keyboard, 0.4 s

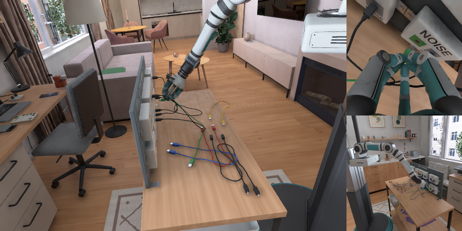R -85 500 1131, -65 75 -12, 9 23 97, 9, tips 0 -12 146, 10 -3 145, 7 10 145, -7 12 146, -12 -5 147. Base. Camera 1410, -4 48 87, 100 9 0

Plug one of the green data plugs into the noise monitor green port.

> a6 f5 w7 j1 x9
